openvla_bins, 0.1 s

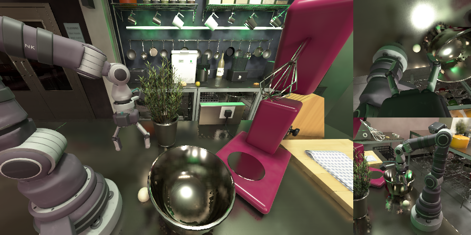R -122 78 332, 2 90 44, 99 -6 9, 66. Camera 411, 0 -86 -51

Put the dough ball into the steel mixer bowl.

129 138 132 117 123 122 183
